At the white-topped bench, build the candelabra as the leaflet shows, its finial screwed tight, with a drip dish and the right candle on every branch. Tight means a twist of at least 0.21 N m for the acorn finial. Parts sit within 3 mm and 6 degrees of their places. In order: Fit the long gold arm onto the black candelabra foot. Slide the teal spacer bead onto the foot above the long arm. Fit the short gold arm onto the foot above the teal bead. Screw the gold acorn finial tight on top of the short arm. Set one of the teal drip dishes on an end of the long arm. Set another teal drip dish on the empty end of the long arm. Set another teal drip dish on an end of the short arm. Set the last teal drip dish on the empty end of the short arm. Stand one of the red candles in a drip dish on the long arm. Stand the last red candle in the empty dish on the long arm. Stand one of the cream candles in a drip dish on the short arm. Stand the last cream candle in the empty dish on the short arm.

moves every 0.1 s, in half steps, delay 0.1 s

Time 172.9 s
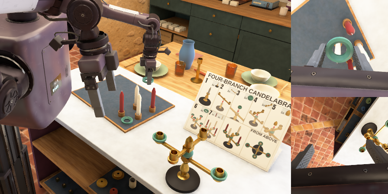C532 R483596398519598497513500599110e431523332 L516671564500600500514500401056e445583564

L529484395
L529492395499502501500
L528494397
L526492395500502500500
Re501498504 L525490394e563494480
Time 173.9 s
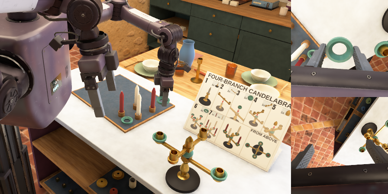C532 R483596398519598497513500599110e431523332 L530665506500600501510501401056e478579553

L514474396e572452440
L511472396e567444434
L509472394497502500500e560446429
L508472396e555450421
L508472396500502500500e552462418
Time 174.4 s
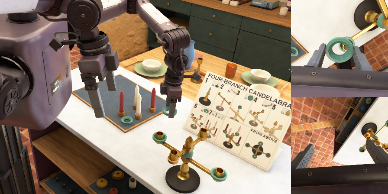C532 R483596398519598497513500599110e431523332 L534658479500600500509500400056e492567539

L508476396e548478416
L507486394500502500500
L505494393
L501508397499502499500
L496522406
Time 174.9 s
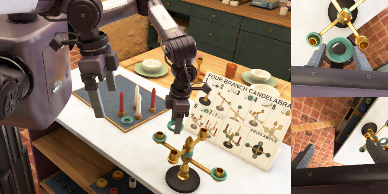C532 R483596398519598497513500599110e431523332 L536655447500600501507501400056e507562510

L496530430
L495532456
L494526478
L495516491
hold
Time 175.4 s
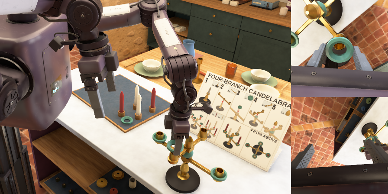C532 R483596397519598497513500599110e431523332 L535663435500600500507500400056e510567499

hold
hold
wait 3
L498500504
hold
L497500503
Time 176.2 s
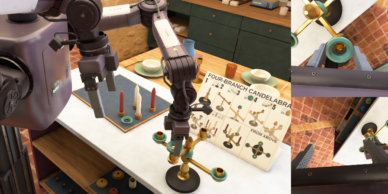C532 R483596398519598497513500599110e431523332 L535663435500600500507500400056e510567500

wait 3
L499502501
L499508501
L496510501
L496510501
L499510501
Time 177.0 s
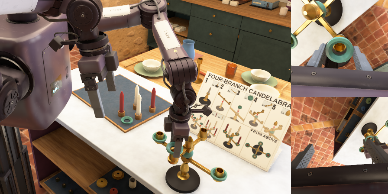C532 R483596398519598497513500599110e431523332 L535665435500600500507500400056e510568499

L499508501
L497508500e500498492
L497510500
L499508501
L497508503
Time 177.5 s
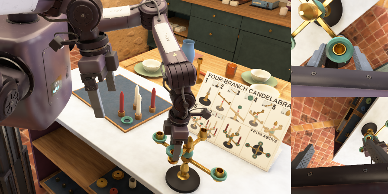C532 R483596397519598497513500599110e430523332 L535668435500600500507500400056e510569498

L497508503
L499510501
L499510501
L499510501
L499508501
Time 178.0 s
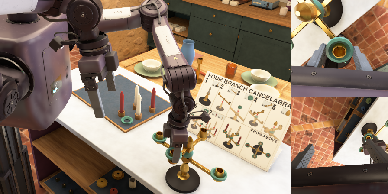C532 R483596398519598497513500599110e431523332 L535671435500600500507500400056e511571498

L499508501
L499506501
L497504500
hold
hold
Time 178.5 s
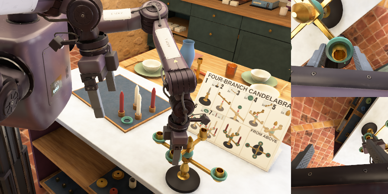C532 R483596398519598497513500599110e431523332 L535673435500600500507500400056e511572498

hold
L497500503500500500514
hold
hold
L499498501
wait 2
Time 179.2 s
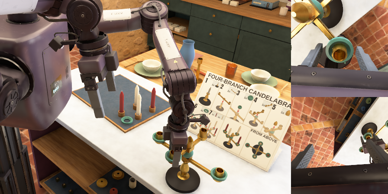C532 R483596398519598497513500599110e431523332 L535673435500600500507500400070e511572498

L497494500
L499484501
L497474506
L492466515
L487464533500494500500
L478466556500488500500
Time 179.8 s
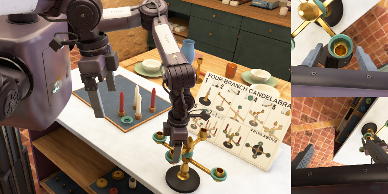C532 R483596397519598497513500599110e431523332 L535668436500600500507500400070e510569500

L469476576500480500500
L466492590500472500500
L461510597500466500500e466506588
L460522599500464500500e459512589
L459526597501464501505e455518581
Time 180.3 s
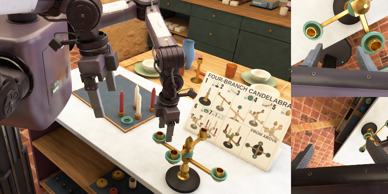C532 R483596398519598498513500599110e431523332 L526665460501600500532500405070e501568527

L460528596501466501500e448522580
L461528594500466500500e441524575
L459530594500466500500e431524576
L459530594500466500500e426524567
L459530594501464501500
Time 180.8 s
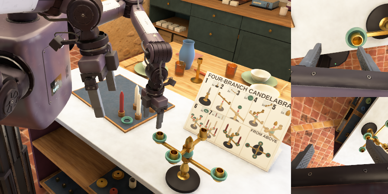C532 R483596398519598497513500599110e431523332 L515674487500600500562500422075e482575549

L459528594501464501500
L459530594500466500500
L459532591500466500500
L457536590501464499500
L458542587501466499500
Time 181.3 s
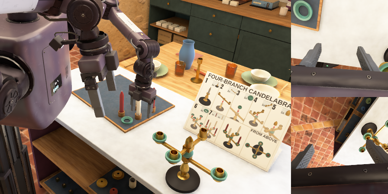C532 R483596398519598497513500599110e431523332 L504683514500600499585500447075e454583563

L458550582501466501500
L458558570501466501500e454504506
L463562558501468499500e476496503
L468558542501474499500
L476548527500484500500
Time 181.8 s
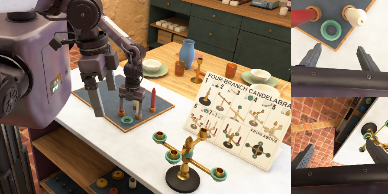C532 R483596398519598497513500599110e431523332 L494699534499600500597501477075e442585564

L484534515500492500500
L488522508
L494512503
hold
L496498498
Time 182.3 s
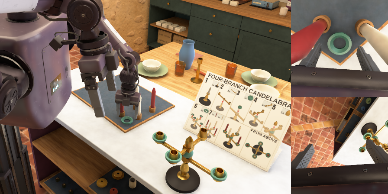C532 R483596398519598497513500599110e431523332 L491706538499600500598501482075e444585564

hold
hold
hold
hold
L499498496
hold
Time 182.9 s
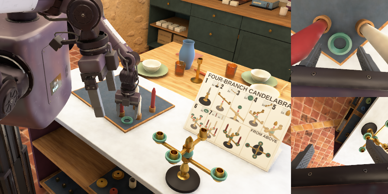C532 R483596398519598497513500599110e431523332 L490706538499600500598501482075e444585564

hold
hold
L499512499
L499526499
L499528499
L500522500
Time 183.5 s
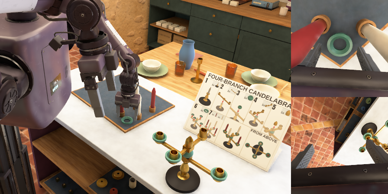C532 R483596398519598497513500599110e431523332 L490710538499600500598501482075e448585564

L496514498
L497508497
hold
hold
L497498500500500497460
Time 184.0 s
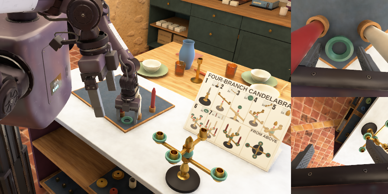C532 R483596398519598497513500599110e431523332 L491714537499600500598501482075e451586563

L497498500500500497460
L497498500500500500460
hold
hold
L499498499500500500460
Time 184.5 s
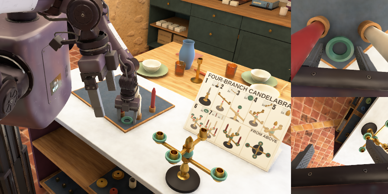C532 R483596398519598497513500599110e431523332 L490714538500600500598500482057e450586564

L499496499500500500490
L499488499500500500490
L500478497500500500490
L509462495
L519446491
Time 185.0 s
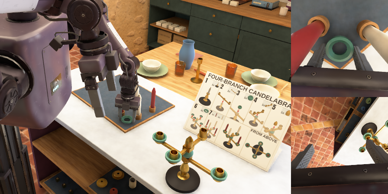C532 R483596398519598497513500599110e431523332 L491710538500600500598500482056e447585564

L534432480
L547426465
L558432450
L562442438
L564454431e575504481
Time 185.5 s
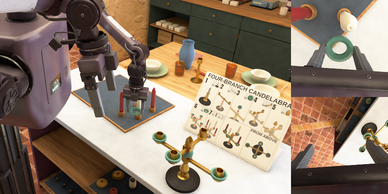C532 R483596398519598497513500599110e431523332 L502694530500600500598500482056e449584564

L564462428e583508473
L564466425
L564466425
L566464427
L567462428501502499500
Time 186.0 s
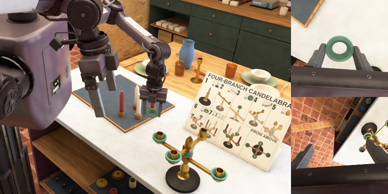C532 R483596398519598497513500599110e431523332 L522682508500600500598500482056e475585554

L569460430
L570458431e576478441
L568458433e573456431
L568456435e566446427
L570456437e557450423
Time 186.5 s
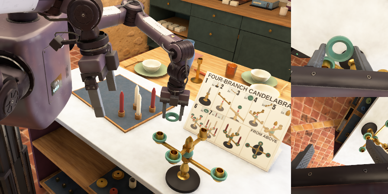C532 R483596398519598497513500599110e431523332 L542671489500600500598500481056e495577537

L569456440e552454415
L570462437e548468410
L565472438e543488410
L551488449499502499500
L533500462
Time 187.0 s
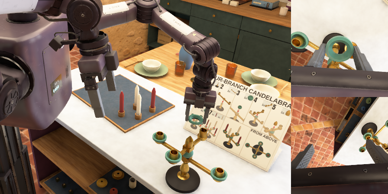C532 R483596398519598497513500599110e431523332 L562662472500600500598500481056e507570515

L517504477
L506504489
L500504497
hold
hold
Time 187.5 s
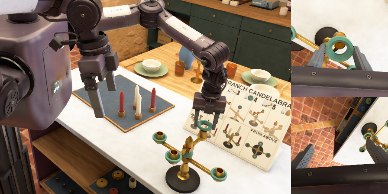C532 R483596398519598497513500599110e430523332 L566663467500600500598499480056e508571510

hold
hold
hold
L497498503
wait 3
L497500500
L499504501
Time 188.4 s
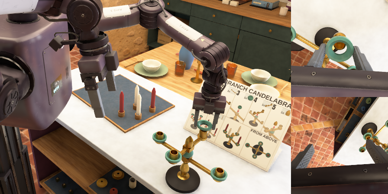C532 R483596398519598497513500599110e431523332 L566663467500600500598499481056e508571510

L499508501
L499510501
L497510500
L497508500
L496508501
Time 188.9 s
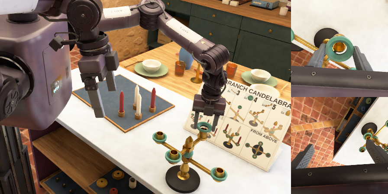C532 R483596398519598497513500599110e431523332 L566666468500600500598500481056e509573510

L496510501
L497510500
L497508500
L497508500
L497508500
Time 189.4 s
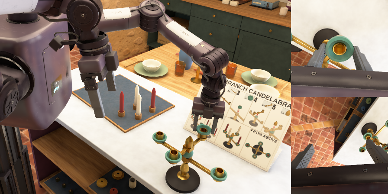C532 R483596398519598497513500599110e431523332 L566669468500600500598500481056e509574510

L499508501
L499510501
L497510500
L497508500
L497506500
